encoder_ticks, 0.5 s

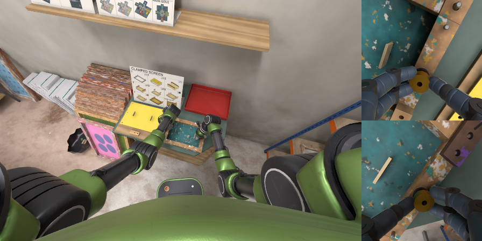R joints 0 0 83 27 -93 68, 445 -195 52, 8 -18 -98, 35 -91 20, 16, tips 0 -16 144, 12 18 146, -12 15 145. L joints -25 24 49 -33 -89 -61, 544 59 53, 1 -8 -100, 3 100 -8, 14, tips 0 16 144, 12 -15 145, -12 -16 145. Torso joints 840. Base. Head -5 62. Camera 99 -6 986, 47 -4 -88, -8 -100 0
2044,2043,2996,2351,991,2822,16,0,-16,144,12,18,146,-12,15,145,1762,2323,2610,1678,1033,1351,14,0,16,144,12,-15,145,-12,-16,145,840,0,0,2048,1995,2751

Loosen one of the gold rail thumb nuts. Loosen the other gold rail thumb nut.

2009,2077,2959,2074,780,2105,0,0,2,137,12,1,140,-12,3,141,1821,2441,2410,2020,884,2006,0,0,-2,136,12,-1,140,-12,-2,140,840,0,0,2048,1996,2751
